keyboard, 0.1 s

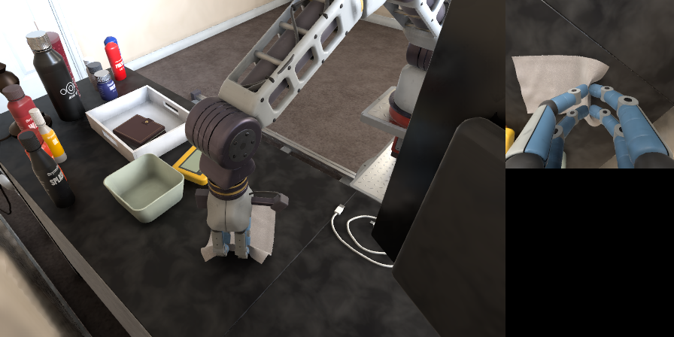R -48 531 363, -1 100 -1, -10 -1 -99, 0, tips 18 -8 147, 18 6 147, -18 5 147, -18 -9 147. Camera 590, -2 69 73, 100 3 0

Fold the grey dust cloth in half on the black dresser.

-
